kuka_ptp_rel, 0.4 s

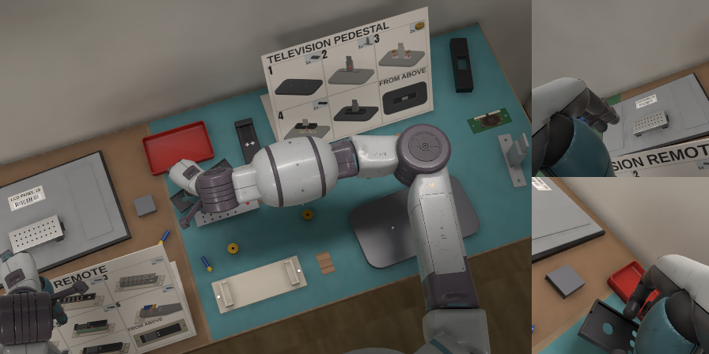R joints 129 37 -89 104 57 -78 69, 826 -56 69, 0 -1 -100, 100 2 0, 25, tips 24 27 134, 25 89 135, 9 55 79. L joints 112 47 -27 106 61 -115 33, 741 329 337, 0 0 -100, -100 0 0, 119, tips 21 14 152, 30 -130 154, 6 -130 154. Torso joints 256. Base. Camera 156 164 1757, 32 -21 -92, -61 -79 -3

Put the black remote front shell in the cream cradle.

R: PTP_REL {A1 -0.71, A2 7.06, A3 1.37, A4 5.34, A5 9.78, A6 12.61, A7 -25.62}
R: GRIP(9.0)
